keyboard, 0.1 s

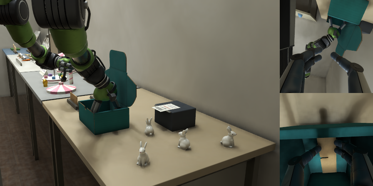R -125 361 946, 0 100 0, -84 0 -54, 32, tips 0 -22 145, 12 28 146, -12 28 146. L -279 187 1121, 52 2 -86, 84 17 51, 22, tips 0 20 145, 12 -19 147, -12 -19 147. Base. Camera 382, 0 25 97, 100 0 0

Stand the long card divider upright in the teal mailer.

R> r4 x15
